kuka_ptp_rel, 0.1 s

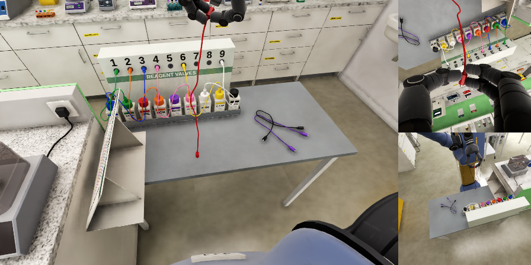R joints 150 43 -111 136 -73 9 119, 624 -174 1331, 58 3 -81, 37 88 30, 4, tips 0 -16 158, 15 9 160, -15 11 160. Torso joints 695. Base. Camera 129 -24 1507, 62 -16 -77, -25 -97 0

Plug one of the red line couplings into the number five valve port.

PTP_REL {A1 -0.10, A2 -0.25, A3 -0.01, A4 0.12, A5 0.12, A6 -0.16, A7 0.35}
GRIP(0.0)
SET_torso({t1 1.1})
